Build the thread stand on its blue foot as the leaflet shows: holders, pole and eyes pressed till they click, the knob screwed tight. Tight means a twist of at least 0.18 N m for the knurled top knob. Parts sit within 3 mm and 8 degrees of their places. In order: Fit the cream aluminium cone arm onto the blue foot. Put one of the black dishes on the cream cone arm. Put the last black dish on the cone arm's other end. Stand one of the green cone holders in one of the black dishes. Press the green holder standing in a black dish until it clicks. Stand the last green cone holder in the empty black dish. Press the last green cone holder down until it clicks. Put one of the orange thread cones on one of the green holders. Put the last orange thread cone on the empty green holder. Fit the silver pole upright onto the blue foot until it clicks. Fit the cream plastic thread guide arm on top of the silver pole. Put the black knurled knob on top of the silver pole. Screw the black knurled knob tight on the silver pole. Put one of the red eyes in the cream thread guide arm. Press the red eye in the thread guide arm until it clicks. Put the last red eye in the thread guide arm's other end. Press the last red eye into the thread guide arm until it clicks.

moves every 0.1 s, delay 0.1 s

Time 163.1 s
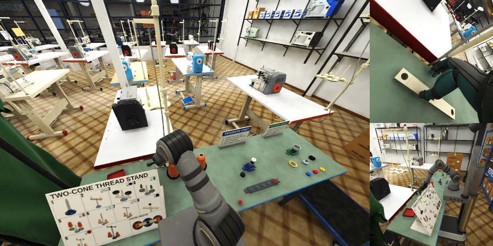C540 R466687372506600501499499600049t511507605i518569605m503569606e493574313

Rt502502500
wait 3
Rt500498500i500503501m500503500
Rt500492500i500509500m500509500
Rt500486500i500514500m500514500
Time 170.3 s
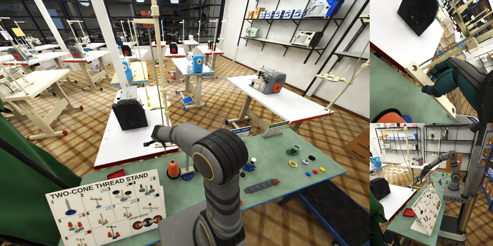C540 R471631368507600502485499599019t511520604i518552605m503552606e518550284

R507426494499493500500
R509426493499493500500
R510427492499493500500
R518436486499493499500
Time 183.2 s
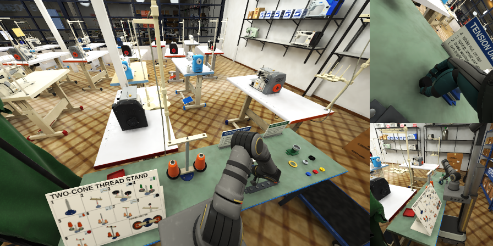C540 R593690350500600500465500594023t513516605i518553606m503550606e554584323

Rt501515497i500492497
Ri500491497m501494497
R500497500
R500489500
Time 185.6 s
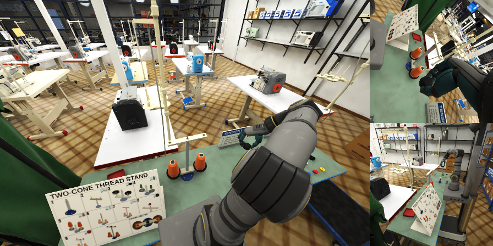C540 R560596334500600501406500535022t513517605i518553605m503549605e532549272

R435480498500485500500
R429492508500483500500
R427497517500480500500
R428499525500479501500t499520495m501492496
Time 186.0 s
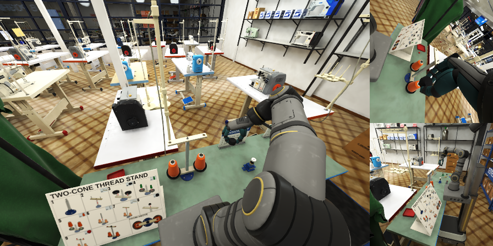C540 R540591335501600500402501518022t513517605i518553605m503549605e533550264

R429500529500479501500
R430501531500479501500
R431503531500479501500
R436505529500480501500
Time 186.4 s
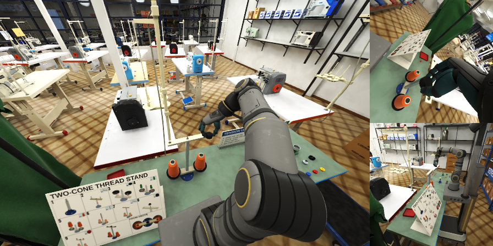C540 R518591344500600500400500495022t512517605i518553605m503550605e530549272

R443509526500482500500
R459515519500486500500
R473519513500490500500
R487516507
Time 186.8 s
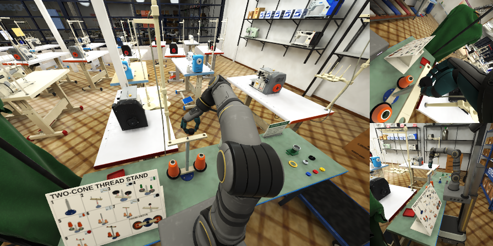C540 R503595351501600500402501478022t512517605i518553605m503550605e525549282

R494509503500497501500t501517496i500491497
Rt501514497i500493498m501493497
hold
hold
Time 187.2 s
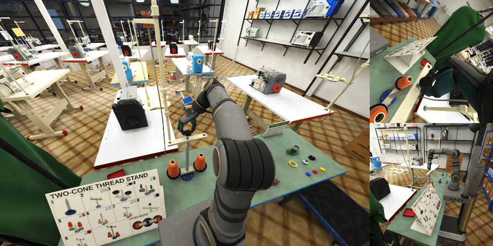C540 R502597352500600500403500475022t513516605i518553605m503550605e525550283

hold
hold
R501500501
R502500501
hold
R501500501
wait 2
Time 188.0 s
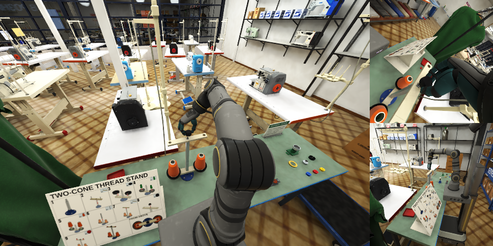C540 R502597352500600500403500475022t513516605i518553605m503550605e525550283

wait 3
R500501500501500500500
R498503500502500500500
R497505500
R498506500
R499507501
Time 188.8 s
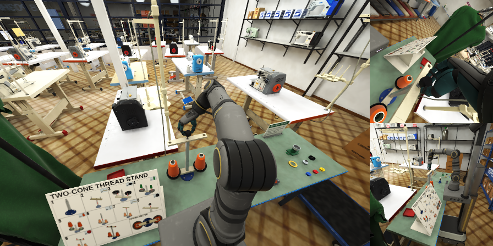C540 R501598352500600501403500475022t513516605i518553605m503550605e525549283

R500507501
R500508501
R500508500
R500508500
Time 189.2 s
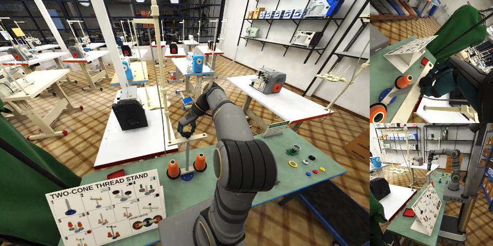C540 R501600352500600502403500475022t513516605i518553605m503550605e525549283

R501508501
R501507501
R501507501
R500506500
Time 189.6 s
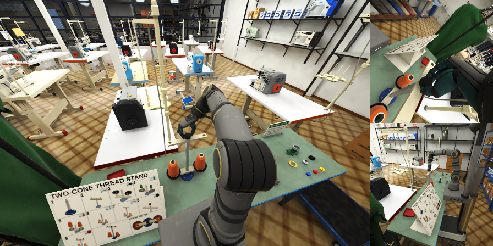C540 R501603352500600502403500475022t513516605i518553605m503550605e525550283

hold
hold
R500500501t502517496i499492497m501491496
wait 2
Ri499492498m500492496
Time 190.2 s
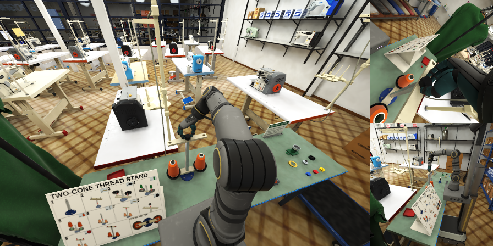C540 R501604352500600502403500475022t513516605i518553605m504549605e525550283

hold
hold
R501500501500522500500
R501500502500544500500
R501500502500562500500
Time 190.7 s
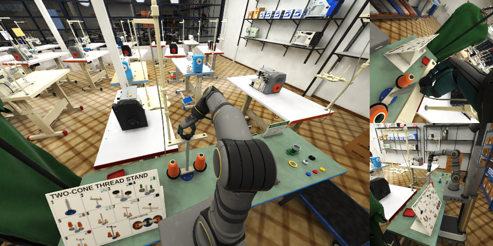C540 R501604352500600502401501485022t513516605i518553605m503549605e527549278

R501500502500569500500
R502500502500572500500t501519496i499490497m501491496
R502500501501573501500
R502500501502573501500
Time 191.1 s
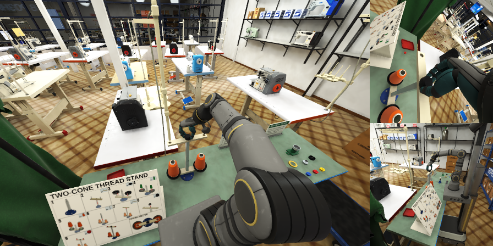C540 R502604352502600500416502554022t513517604i517553605m503550605e532550261

R502500500502573500500
R502500500501573500500
R502500500501573500500e451507481
R502500499501573500500
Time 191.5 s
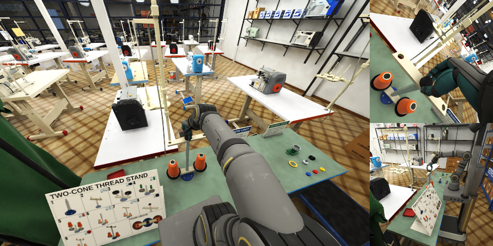C540 R502604352502600499478501597022t512518605i517554606m503551605e523552250

R502500499501574499500
R501501499501574499500
R501501499501574499500
R501500498501573499500e478495548
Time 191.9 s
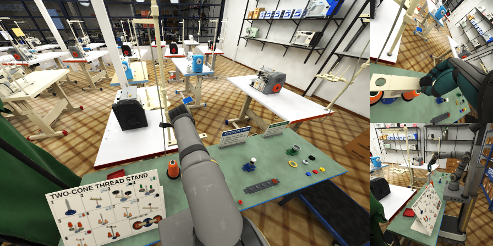C540 R503604352501600498552501585022t513518605i517554606m503551605e509553255

R500500498500571499500e488494557
R500499498500567500500e488498556
R499499498501562500500
R499499498500560500500
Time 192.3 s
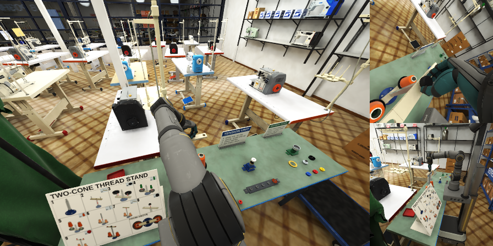C540 R503604352501600498596500527022t513518605i517554606m503551605e504552271

R498500498500563500500
R498501499499560500500
R498501500499544501500t500517496i500488496m501489495
hold
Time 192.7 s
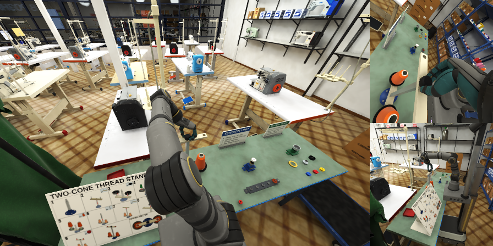C540 R503604351500600499593500463022t513518605i517554606m503550605e490560283

hold
hold
hold
hold
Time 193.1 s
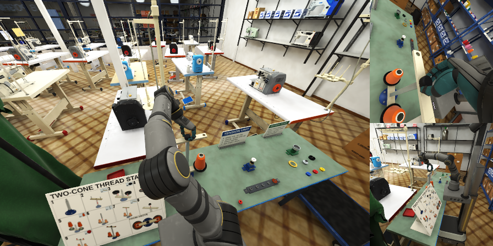C540 R503604351499600498586500450022t513518605i518554606m504550605e489561285

R500500501500500500500
hold
hold
hold
R499499501500496500500t501513497i500492497m500492496
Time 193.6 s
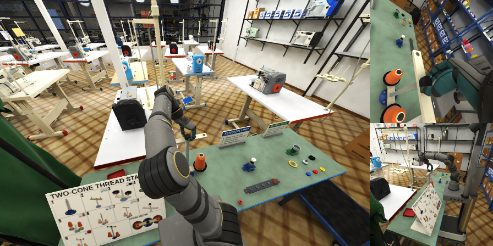C540 R503604351499600498586500449022t513517605i518554606m504550605e489561285

R499499501500491500500t500504499i500497499m500497499
R499499501500483500500t500499500i500501500m500501500
R499499501500474501500t500499500m500501500
R500499502500468501500t500498500i500501500m500502500
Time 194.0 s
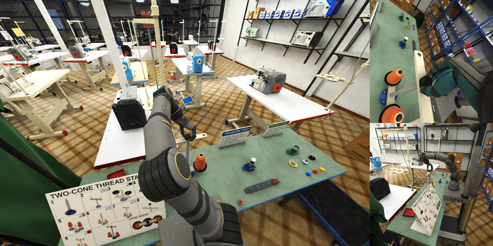C540 R503604351500600498592500461025t513516605i518556606m504552606e490560282

R501498502500464500500t499497500i500501500m500502500e528481475
R501498503500456500500t500495500i500506500m500507500
R501499503500447500500t500497500i499508499m500512499e537482463
R500501503500439500500t499500500i499506499e527491453
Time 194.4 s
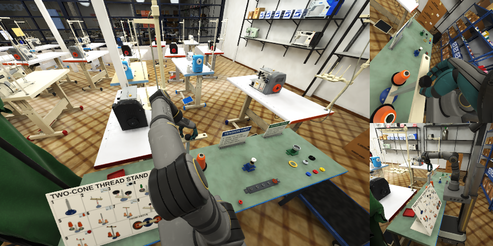C540 R503603351500600499600500504035t513512605i518561606m503559605e500554273

R500501502500434500500t500502500m500505500
R499500502500431500500t500503500i501500500
R499499501500430500500i500499500
R499499501501430500500
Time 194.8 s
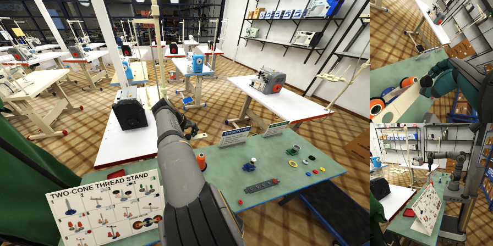C540 R503603352501600498573501569036t513515605i518564605m503564605e507553258

R500499501501430500500
R500499502501430500500
R500499502501430500500
R500499502501430501500
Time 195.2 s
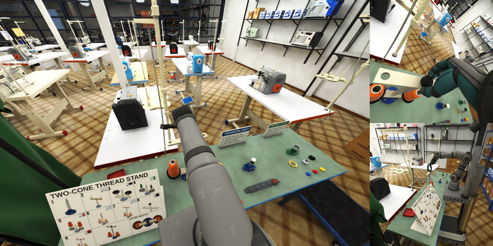C540 R502603352501600499506501600036t513515605i517563605m503564605e519553250

R500500501501430501500
R501500502501429501500e534492528
R501500502501429500500
R501500502501429500500
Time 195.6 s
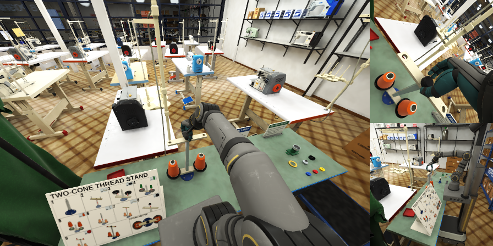C540 R502603352501600499437501577035t513515605i517563605m503564605e531551257

R500500502501429501500
R500499501501429501500
R500499501501429501500
R500500501501429501500
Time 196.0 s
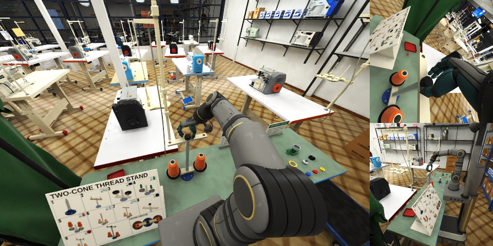C540 R502603352501600500401501513035t513515605i517563605m503564605e529549274

R501501501500429501500
R501502501499429501500
R501502500499431501500
R500502500499447501500
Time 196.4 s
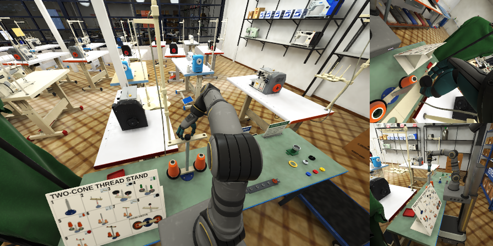C540 R502604352501600501419501441035t513515605i517563605m503564605e520552291

R500501500499467501500
hold
hold
hold
